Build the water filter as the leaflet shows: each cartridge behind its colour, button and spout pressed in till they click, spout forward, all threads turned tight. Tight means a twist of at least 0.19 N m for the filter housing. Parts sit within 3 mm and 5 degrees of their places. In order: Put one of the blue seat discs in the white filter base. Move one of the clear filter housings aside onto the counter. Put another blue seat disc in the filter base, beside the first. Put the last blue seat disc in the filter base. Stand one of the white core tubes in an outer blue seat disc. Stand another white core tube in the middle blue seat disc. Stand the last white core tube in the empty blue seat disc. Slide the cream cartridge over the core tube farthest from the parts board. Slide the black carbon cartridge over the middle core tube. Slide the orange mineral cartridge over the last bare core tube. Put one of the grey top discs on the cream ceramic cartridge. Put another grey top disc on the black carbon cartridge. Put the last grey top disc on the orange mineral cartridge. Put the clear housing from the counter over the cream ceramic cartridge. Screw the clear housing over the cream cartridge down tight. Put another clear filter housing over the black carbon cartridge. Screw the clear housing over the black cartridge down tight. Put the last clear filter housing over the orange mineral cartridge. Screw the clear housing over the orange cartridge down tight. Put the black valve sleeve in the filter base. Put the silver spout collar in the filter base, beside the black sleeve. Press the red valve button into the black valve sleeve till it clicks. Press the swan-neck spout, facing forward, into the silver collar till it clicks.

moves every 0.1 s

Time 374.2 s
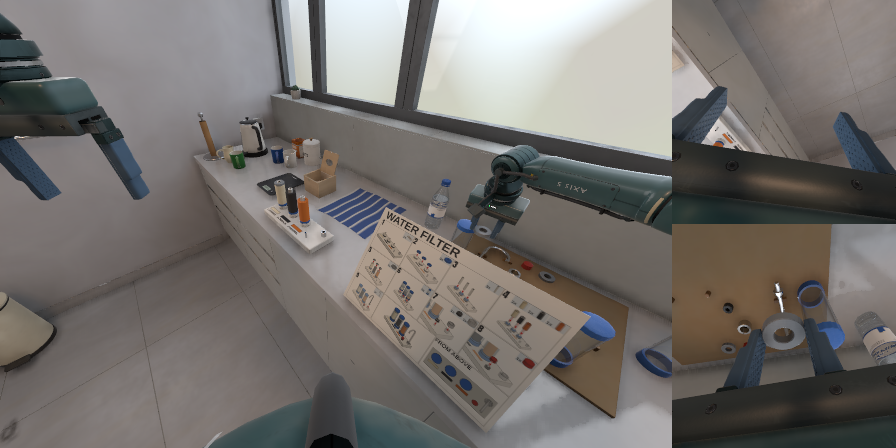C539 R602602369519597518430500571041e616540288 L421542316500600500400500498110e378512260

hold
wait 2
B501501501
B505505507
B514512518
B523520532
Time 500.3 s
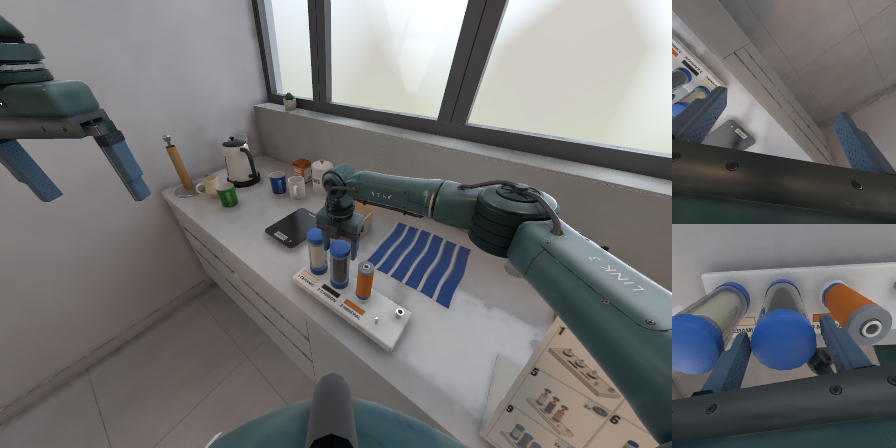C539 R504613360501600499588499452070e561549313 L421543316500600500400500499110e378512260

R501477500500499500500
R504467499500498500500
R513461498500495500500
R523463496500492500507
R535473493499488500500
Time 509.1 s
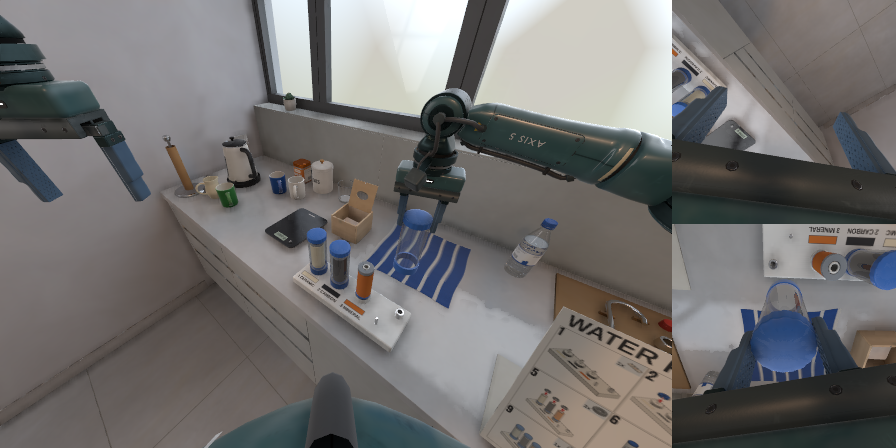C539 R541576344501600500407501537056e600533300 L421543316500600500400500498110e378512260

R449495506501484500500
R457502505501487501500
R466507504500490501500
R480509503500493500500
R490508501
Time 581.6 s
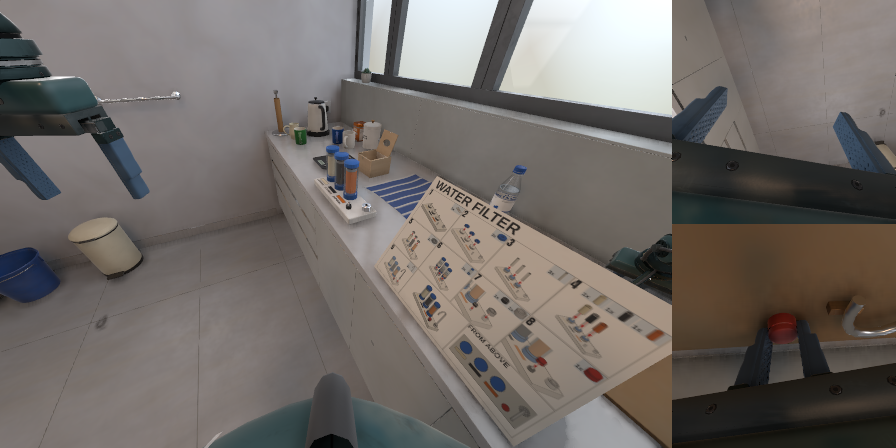C539 R691626344539587531436500577027e628555269 L421542316500600500400500498110e378512260

R500492500e500492500 L500492500e500492500
R500484500e500484500 L500484500e500483500
R500476500e500477499 L500477500e500477500
R500472500e501475498 L500472500e501476501
R500475500e501476499 L500475500e501477501
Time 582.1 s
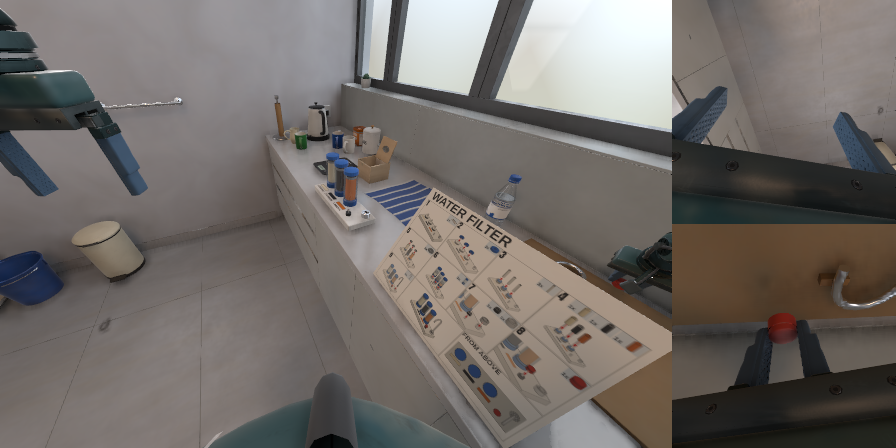C539 R691624344539587531436500577027e628556268 L421540316500600500400500499110e379512260

R500478500e500478500 L500479500e500479500
R499479500e500479500 L500480500e500479500
R499478500e500479500 L500478500e500478500
R500481500e499480502 L500481500e499479499
R500488500e498485504 L500488500e498484499
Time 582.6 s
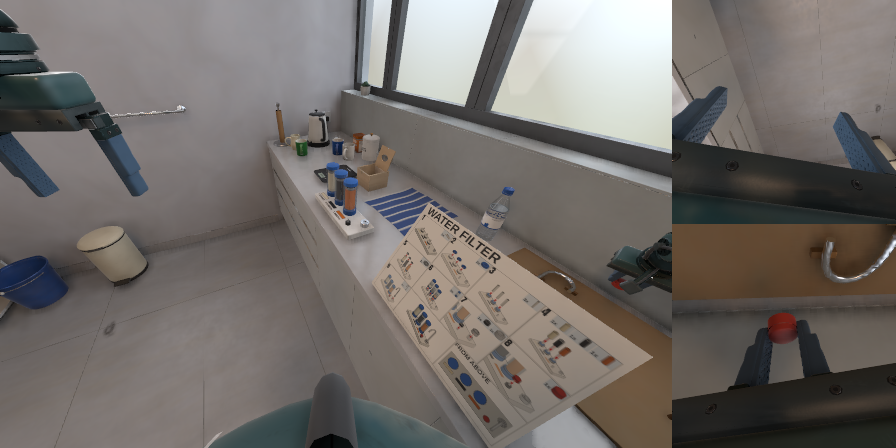C539 R691625344539587532436500577027e628556268 L421541316500600500400500498110e379512260

hold
hold
hold
hold
hold
B503502499
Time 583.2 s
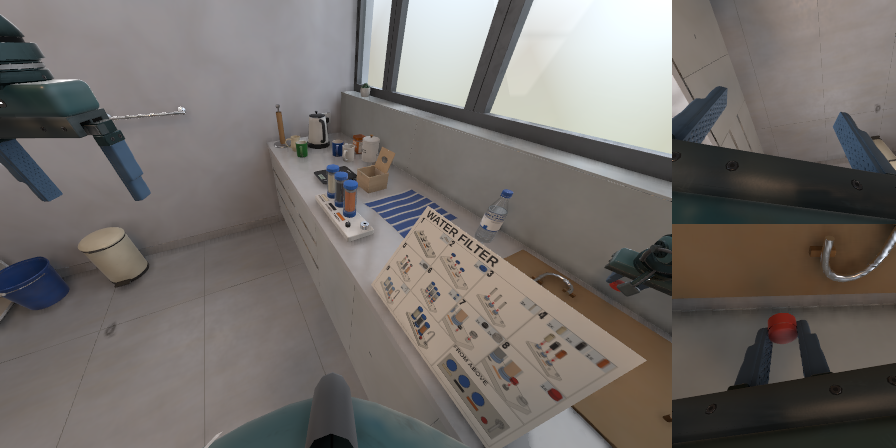C539 R691627344539587531436500577027e628556269 L421543316500600500400500498110e378512260

B510506494
B521512487
B533519480
B543525474
B551529470
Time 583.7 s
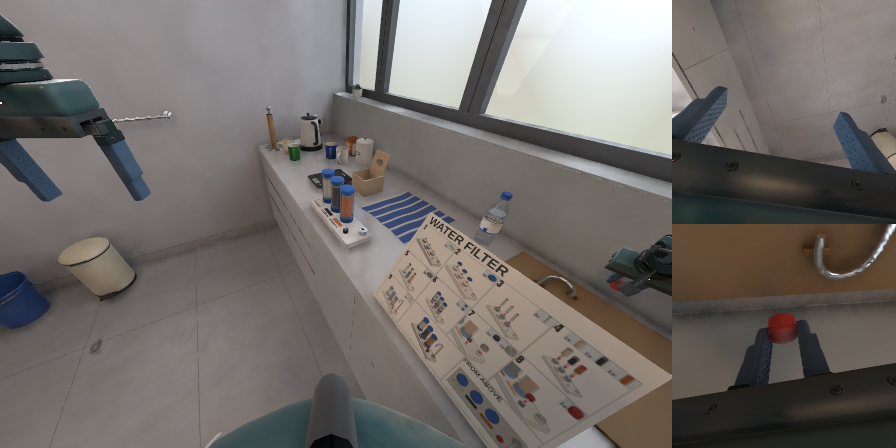C539 R691626344539587532436500577027e628556269 L421542316500600500400500498110e378512260

B555531467
B557532466
B555531466
B551529469
B544525473
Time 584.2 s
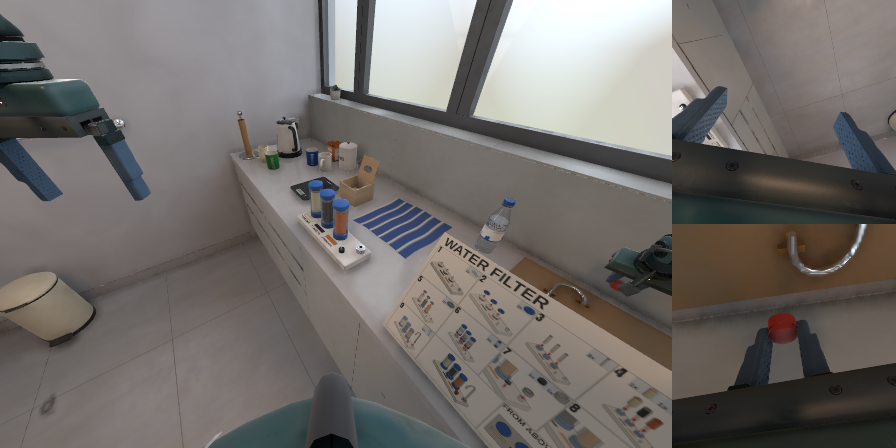C539 R691626344539587531436501577027e628556268 L421543316500600500400500498110e378512260

R501500499 B535520479
B524514485
B512507492
hold
hold
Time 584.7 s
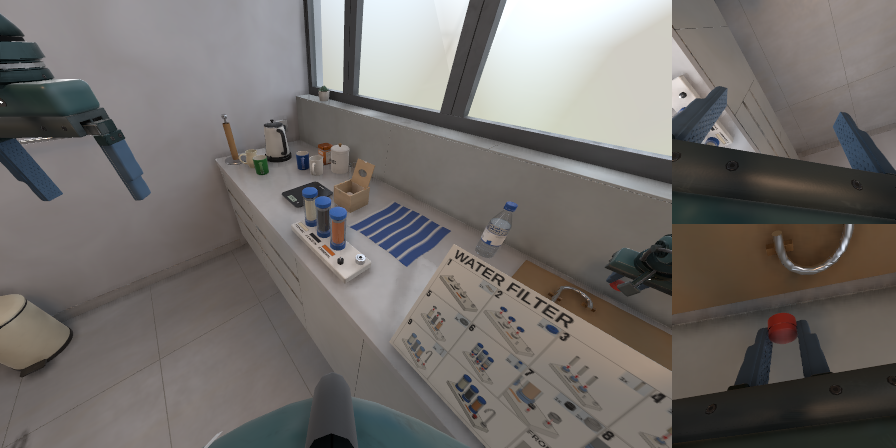C540 R691626344539587531436501577027e628556268 L421543316500600500400500499110e378512260

hold
hold
hold
hold
hold
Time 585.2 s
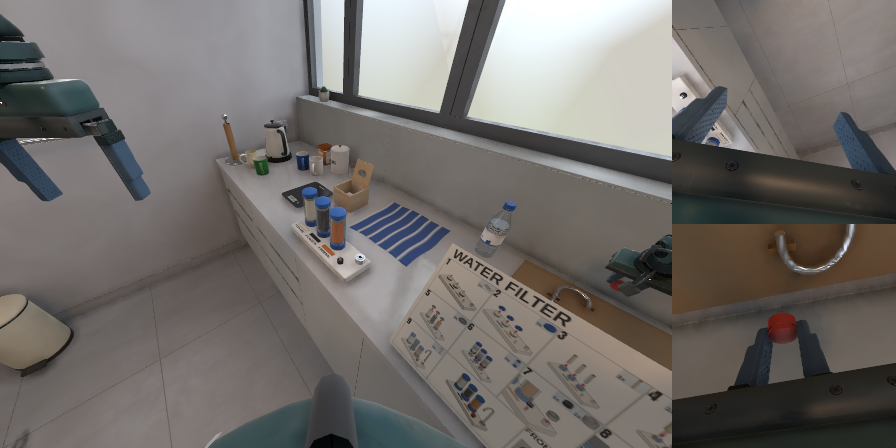C539 R691626344539587531436500577027e628556269 L421543316500600500400500499110e378512260

R495498501500499500500
R488495503
R478490504500497500500
R468486506500495500500
R459482508500494500500
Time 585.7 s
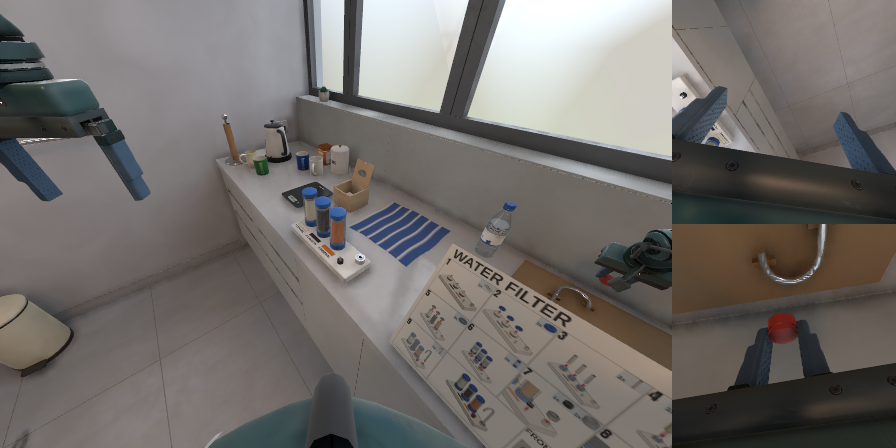C539 R680622346537586534432501574027e631552263 L421543316500600500400500498110e378512260

R452479510500494501500
R449478511500493501500
R449478511500493500500
R449479511500493500500
R448478512500493501500
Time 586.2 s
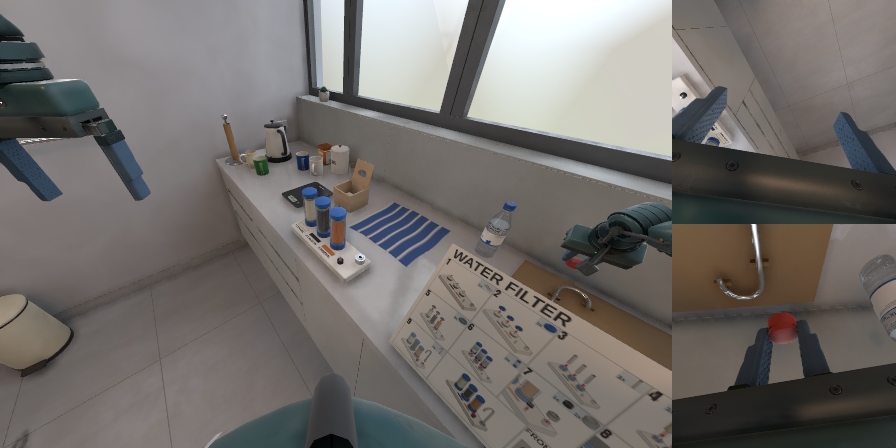C539 R654610352533586538424501565027e633548257 L421543316500600500400500498110e378512260

R449478511500493501500
R449478511500493500500
R449479511499493500500
R449478511499493500500
R449479511500493501500e495493516
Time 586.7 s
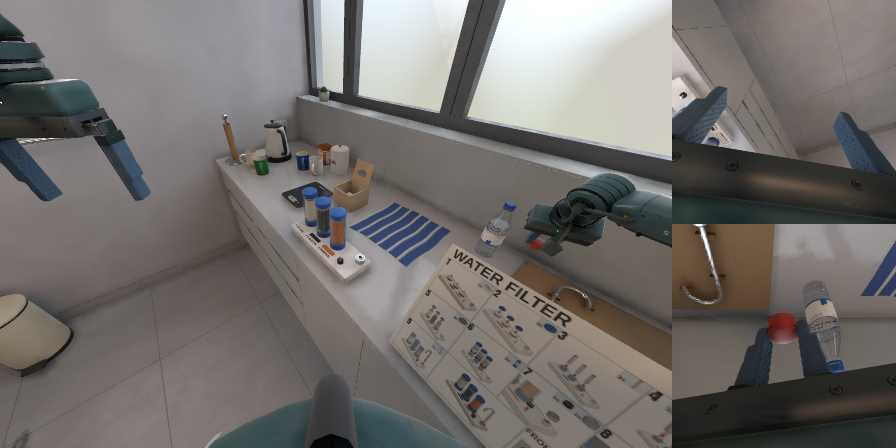C539 R628599357528587541416501555027e632546261 L421543316500600500400500499110e378512260

R448479511500493501500
R448482511500493500500
R447487511500493500500
R446492512500492500500
R445496511500492500500
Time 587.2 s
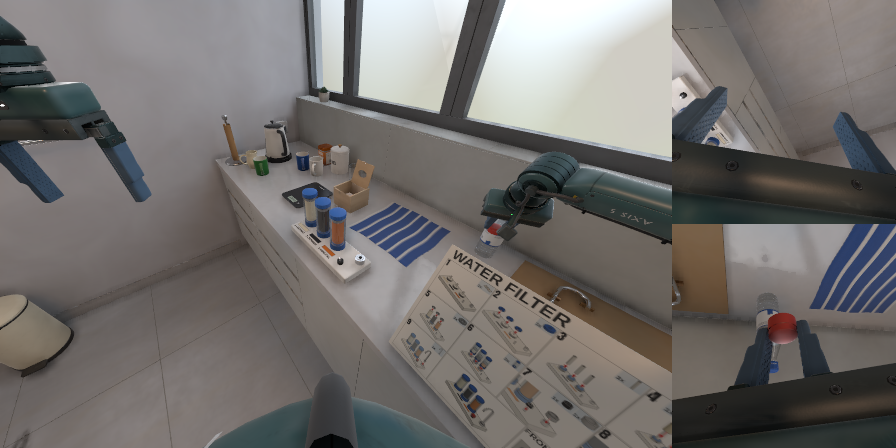C539 R600592363522587545410501543027e627544272 L421543316500600500400500498110e378512260

R444499511500492500500e483496528 Le501500500
R444500511500493501500
R445500511500493501500
R445502511500492501500
R446506511500492500500
